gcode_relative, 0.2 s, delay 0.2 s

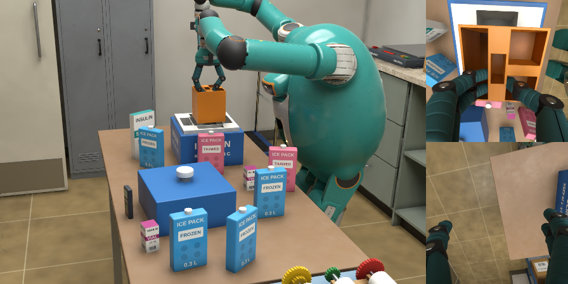R 371 -400 1096, 0 0 -100, 0 100 0, 126, tips 0 -75 146, 12 74 147, -12 74 147. L 390 1 1050, 0 1 -100, -100 -9 0, 19, tips 0 19 145, 12 -18 146, -12 -17 146. Base. Camera 598 1739 1504, -12 -93 -34, -99 12 1

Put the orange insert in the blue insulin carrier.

T2 G91 G1 X4.1 Y0.3 Z-2.1 A-0.4 B-0.1 C0.1 S3.9
